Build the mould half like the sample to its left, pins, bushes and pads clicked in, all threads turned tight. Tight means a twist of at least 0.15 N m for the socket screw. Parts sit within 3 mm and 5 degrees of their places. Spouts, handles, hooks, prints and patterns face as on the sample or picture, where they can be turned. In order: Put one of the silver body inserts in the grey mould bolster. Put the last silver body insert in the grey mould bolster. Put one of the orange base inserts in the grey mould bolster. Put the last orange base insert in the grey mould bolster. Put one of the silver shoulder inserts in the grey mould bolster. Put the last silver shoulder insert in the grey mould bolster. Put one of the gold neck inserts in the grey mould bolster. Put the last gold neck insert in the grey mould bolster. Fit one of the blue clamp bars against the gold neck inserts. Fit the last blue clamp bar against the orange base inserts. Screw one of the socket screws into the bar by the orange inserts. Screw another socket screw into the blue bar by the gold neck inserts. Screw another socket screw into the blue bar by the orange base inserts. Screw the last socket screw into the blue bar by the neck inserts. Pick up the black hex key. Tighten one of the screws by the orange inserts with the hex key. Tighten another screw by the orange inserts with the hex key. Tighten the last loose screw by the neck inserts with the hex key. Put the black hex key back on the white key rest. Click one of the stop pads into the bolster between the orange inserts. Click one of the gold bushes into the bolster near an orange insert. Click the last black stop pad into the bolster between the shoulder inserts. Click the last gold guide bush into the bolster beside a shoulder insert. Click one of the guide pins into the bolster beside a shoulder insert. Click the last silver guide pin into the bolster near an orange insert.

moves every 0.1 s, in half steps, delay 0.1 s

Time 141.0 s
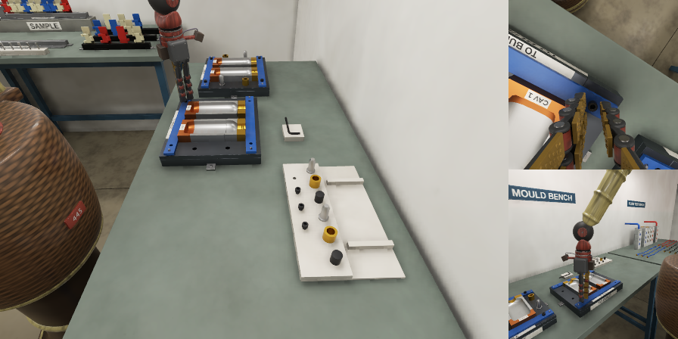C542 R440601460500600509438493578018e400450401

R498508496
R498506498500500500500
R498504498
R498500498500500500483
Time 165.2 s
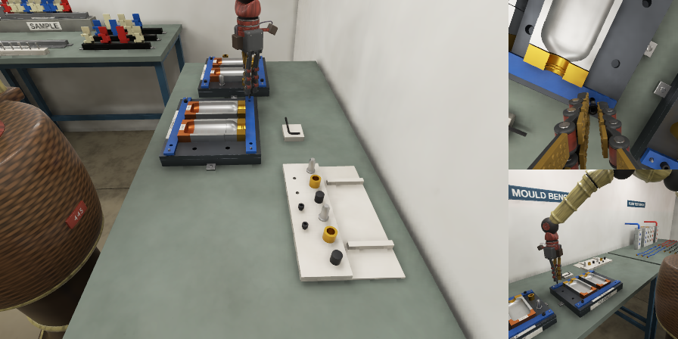C542 R494597462500600500449500586010e428467406

hold
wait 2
R498500496
R496504496
R496510496
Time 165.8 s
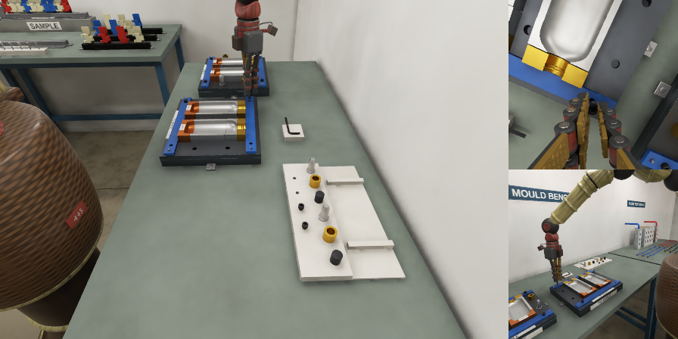C542 R494598462500600500450500586010e428468406

R496512498
R498514498
R498514498
R498510498
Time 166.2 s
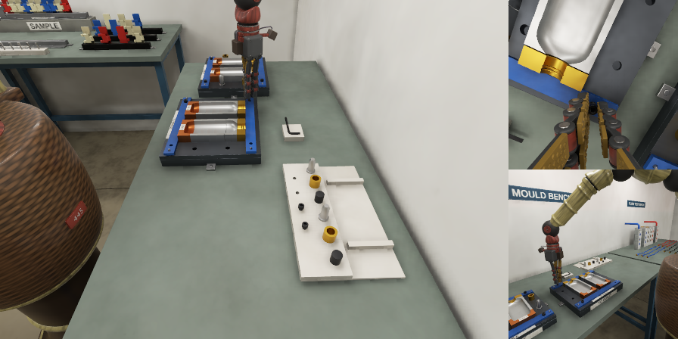C542 R494601462500600500450500586010e429470407

R498506498
hold
hold
hold
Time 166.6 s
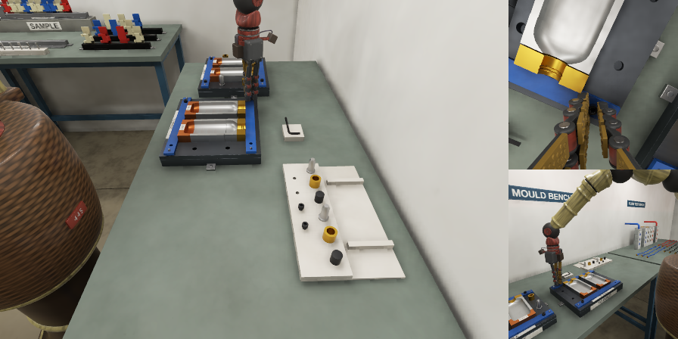C542 R494603462500600500450500586010e429470407

R498498498500510500500
R498496498500524498500
R498496498500548498500
R498496498500572500500
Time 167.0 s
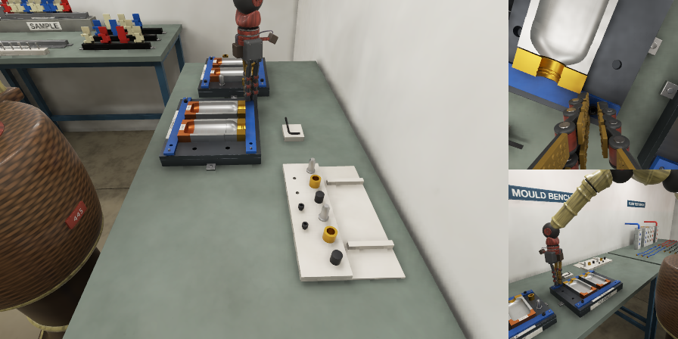C542 R494603462500600500456500590010e429470407

R498496498500596500500
R498496498500612500500
R498496498500620500500
R498496498500620500500
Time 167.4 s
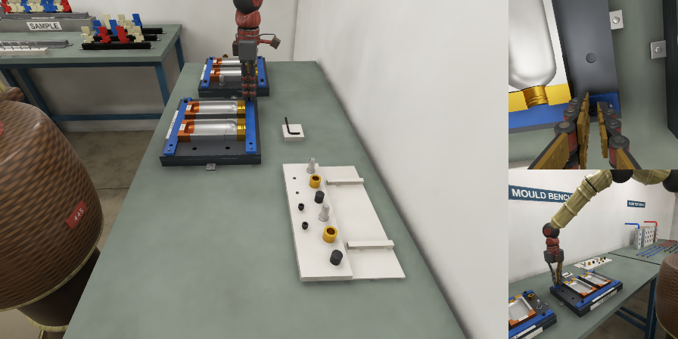C542 R494603462500600500517500598010e429470407

R498496498500620500500
R498496498500622500500
R498496498500622500500
R498496496500622500500
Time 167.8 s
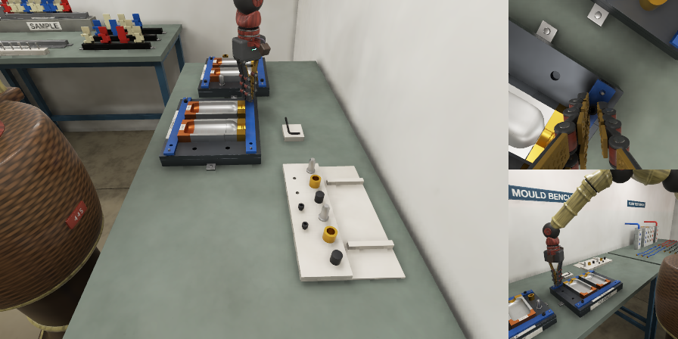C542 R494603462500600500586500552010e429470407

R498496496498622500500
R498496496498622500500
R496496498500622500500
R496496498500622500500
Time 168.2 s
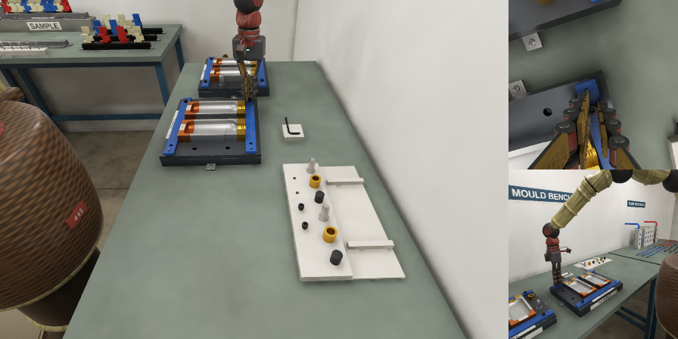C542 R494603462500600500595500469010e429470407

R496496498500622500500
R496496498500622500500
R496496498500622500500
R496496498500622500500
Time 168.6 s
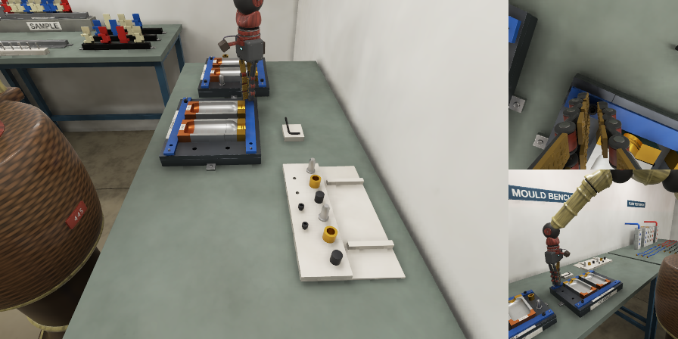C542 R494603462500600500528500404010e429470407

R496496498500622498500
R498496498500622498500
R498496498500622500500
R498496498500622500500
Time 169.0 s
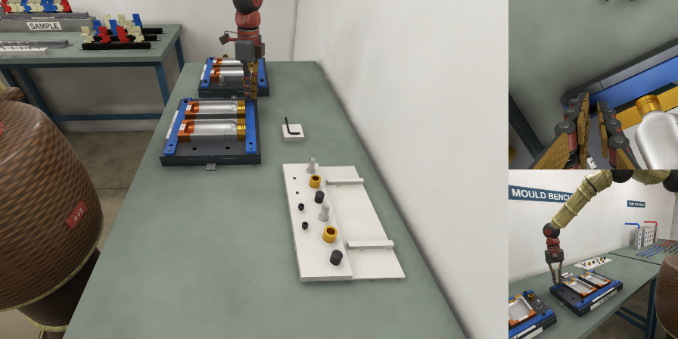C542 R494603462501600500455500411010e429470407

R498496498500622500500
R498496500500622498500
R498496500500620498500
R498496500500618498500
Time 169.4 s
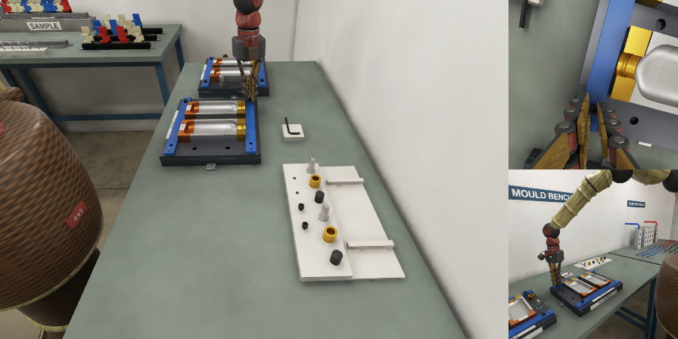C542 R494603462500600500401500487010e429470407

R498496498500606500500
R498496498500588500500
R498496498500562498500
R498496498500540498500
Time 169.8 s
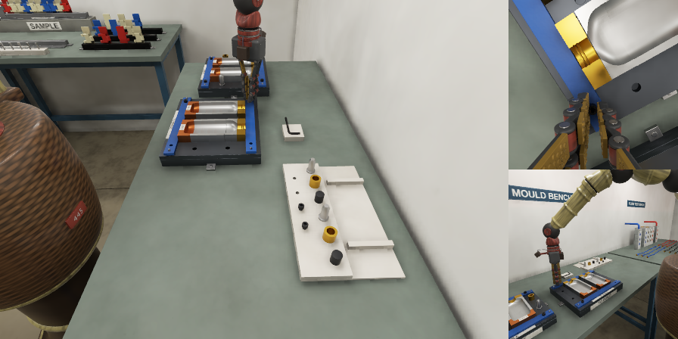C542 R494603462500600500415500553010e429470407

R498496498500520500500
hold
hold
R498496498500500498510
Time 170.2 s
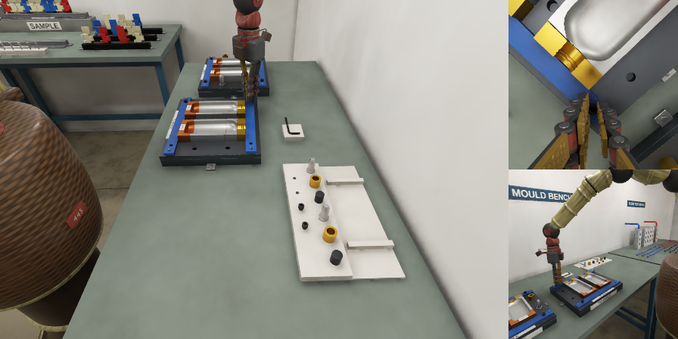C542 R494603462500600500423500564010e429470407

R498496498500500500507
R498496498500500500500
hold
hold
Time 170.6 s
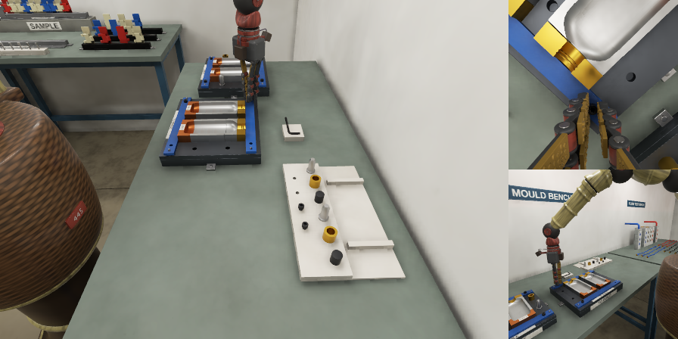C542 R494603462500600500423500564013e429470407

hold
hold
R498492498
R498488498
R498484498
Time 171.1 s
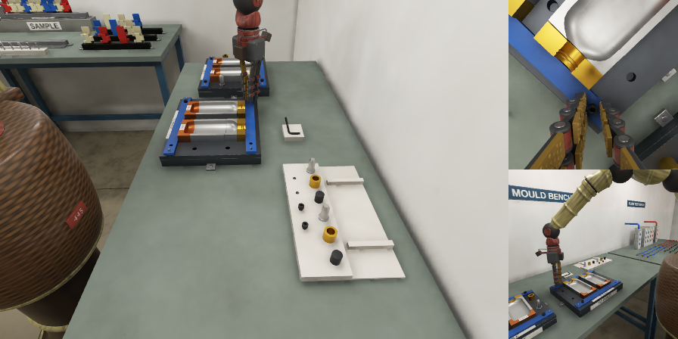C542 R494603462500600500423500564017e429470407

R496484498500496500500
R496486498500482500500
R498490498500464500500
R498494496502432500500
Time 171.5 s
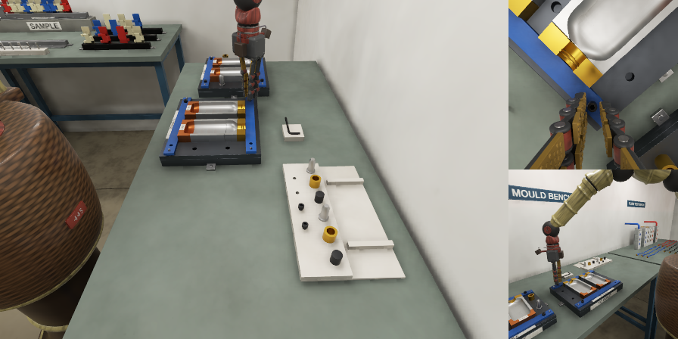C542 R494601462500600500418500557017e429469406

R498496496502404500500
R498496496502386500500
R498496496502380498500
R498496496504378498500
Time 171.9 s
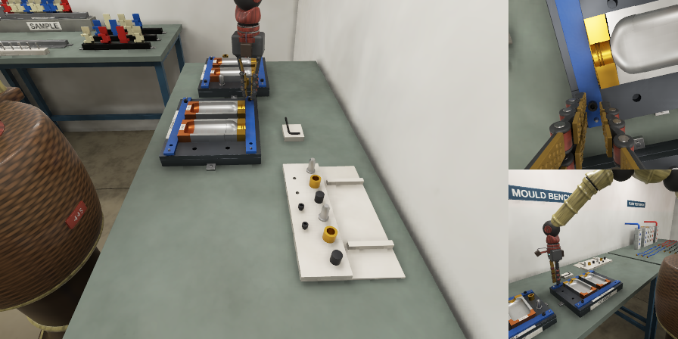C542 R494601462500600501400500493017e428468406

R498496496504378498500
R500494498502378498500
R500494498502378498500
R498496498502378498500
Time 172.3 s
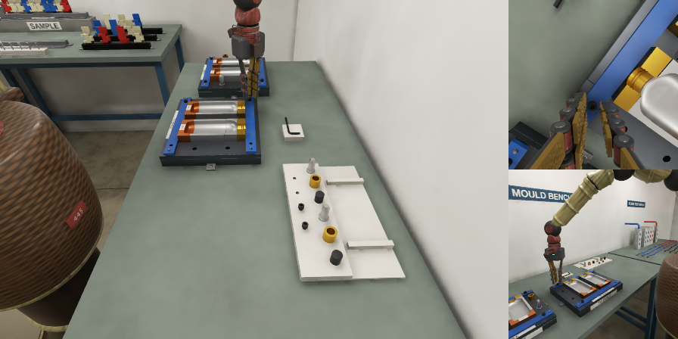C542 R494600462500600503441502420017e429468405

R498496496502378496500
R498496498502378496500
R498494498504378496500
R498496498504378496500
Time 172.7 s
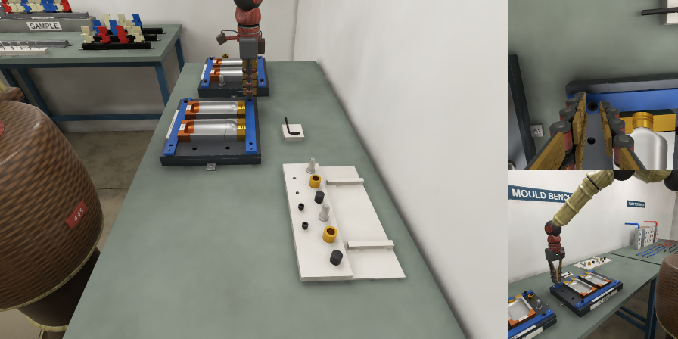C542 R494600462500600504522504403017e429468405

R498496498502378494500
R498496500502378494500
R498494500502378494500
R498496498504380494500
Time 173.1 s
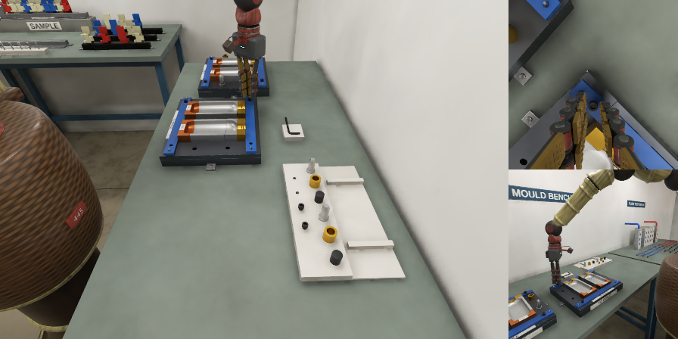C542 R494600462500600505588503454017e429468404

R498496498504380492500
R496496498504378492500
R496494498502378492500
R496496498502378492500
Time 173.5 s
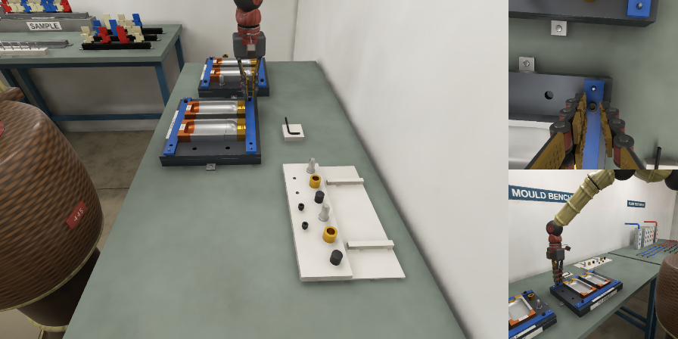C542 R494600462500600507593498536017e428467403

R498496498502378490500
R498498498504382490500
R496498498504388492500
R496498498502414494500
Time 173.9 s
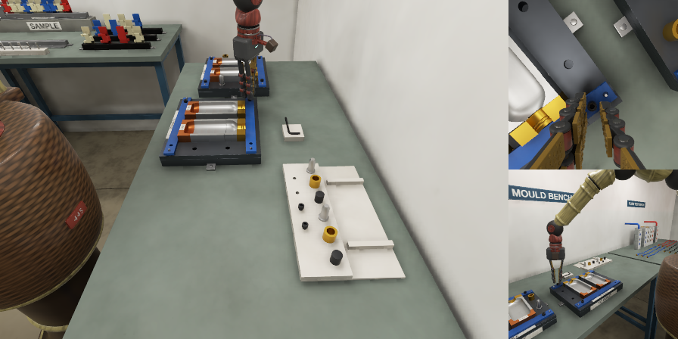C542 R494600462500600508544493590017e428467403

R498498498502442494500
R496504498500472496500
R496506498500490500500
R498508498
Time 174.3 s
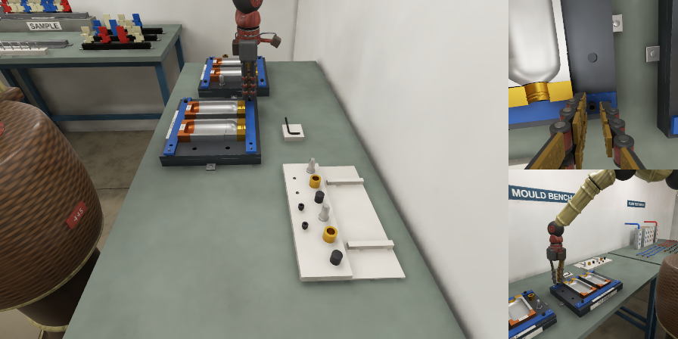C542 R494602462500600508499492600017e429468403

R500506498
hold
R496498498500500498483
hold
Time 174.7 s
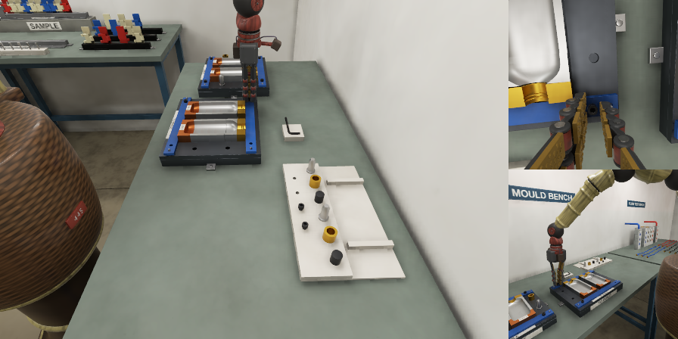C542 R494603462499600509499491600017e429469403

hold
hold
hold
hold
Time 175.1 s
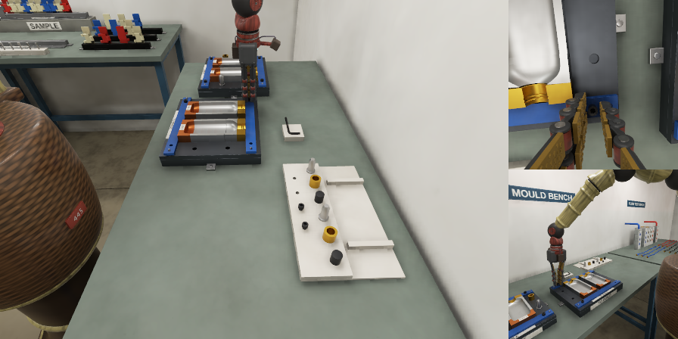C542 R494603462500600508499492600013e429469403

hold
hold
hold
hold
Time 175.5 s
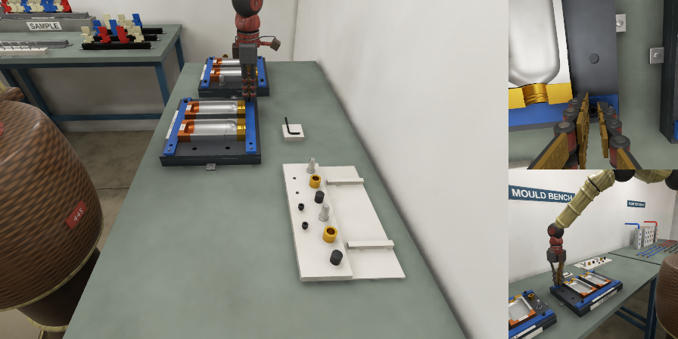C542 R494603462500600508499492600011e429469403

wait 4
R498496496
hold
hold
R498496496502514502500
R498496496502534504500
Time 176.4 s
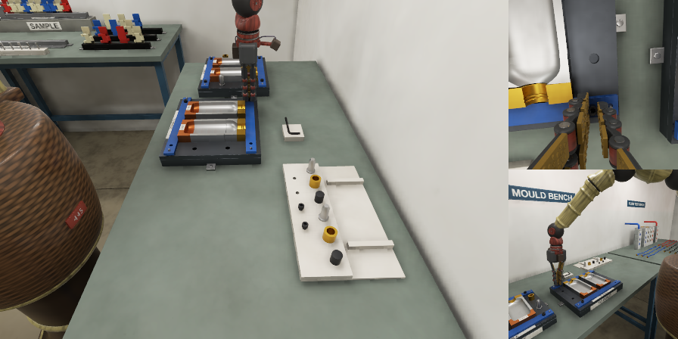C542 R494603462500600508499492600010e429469403

R500496496500564506500
R500496496500590508500
R500496496498610508500
R500496496498618510500
